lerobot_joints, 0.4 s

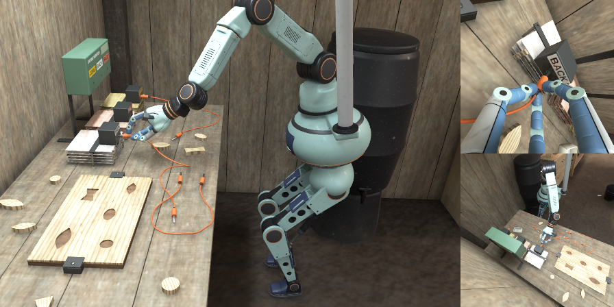R joints -33 39 96 73 -35 10, 619 271 898, 80 -8 -60, 22 -89 41, 8, tips 0 -8 145, 14 10 147, -10 4 148. Torso joints 229. Base. Camera 348 1582 1529, -4 -88 -47, -100 2 3
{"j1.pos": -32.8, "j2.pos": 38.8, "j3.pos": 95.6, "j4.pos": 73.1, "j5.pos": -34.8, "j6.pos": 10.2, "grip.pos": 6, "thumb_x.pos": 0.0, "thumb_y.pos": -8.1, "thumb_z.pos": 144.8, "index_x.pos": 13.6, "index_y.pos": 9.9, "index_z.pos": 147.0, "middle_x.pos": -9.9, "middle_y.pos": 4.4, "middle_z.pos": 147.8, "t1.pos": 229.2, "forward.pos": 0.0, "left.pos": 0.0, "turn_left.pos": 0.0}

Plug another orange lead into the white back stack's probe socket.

{"j1.pos": -31.6, "j2.pos": 40.4, "j3.pos": 92.1, "j4.pos": 74.6, "j5.pos": -33.4, "j6.pos": 7.4, "grip.pos": 0, "thumb_x.pos": 0.0, "thumb_y.pos": -3.1, "thumb_z.pos": 145.0, "index_x.pos": 12.7, "index_y.pos": 6.4, "index_z.pos": 146.1, "middle_x.pos": -1.2, "middle_y.pos": -1.1, "middle_z.pos": 141.9, "t1.pos": 229.3, "forward.pos": 0.2, "left.pos": 0.0, "turn_left.pos": 0.0}
